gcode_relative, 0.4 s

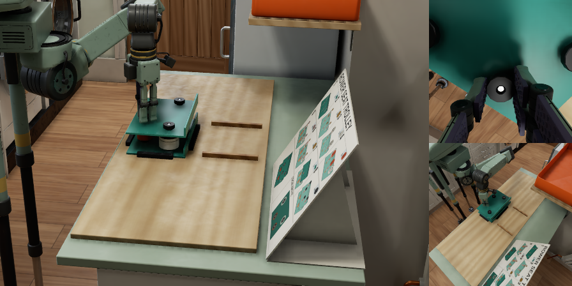R 482 -93 98, 0 1 -100, 49 -87 0, 27. Base. Camera 617 -1783 796, 2 91 -42, 100 -2 2

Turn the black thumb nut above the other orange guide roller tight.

G91 G1 X0.0 Y0.7 Z-0.1 A0.2 B0.0 C-47.5 S21.8
